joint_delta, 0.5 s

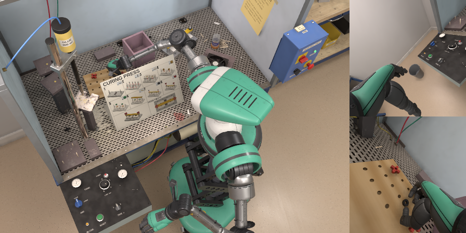R joints 79 86 -102 80 51 -43 77, 442 -650 23, 0 0 -100, 56 -83 0, 17, tips 17 25 107, 17 70 108, 7 44 74, -10 40 66, -22 39 60. L joints 12 55 18 137 56 -99 29, 410 314 254, 0 0 -100, -100 0 0, 96, tips 15 12 123, 21 -106 124, 4 -106 125, -13 -107 122, -28 -104 102. Torso joints 243. Base. Camera 490 709 1758, -16 -49 -86, -97 25 4

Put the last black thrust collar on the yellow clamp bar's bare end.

R485485494480496519514500t500500500i500500500m500500500r500500500l501500499 L500500501500500500500500
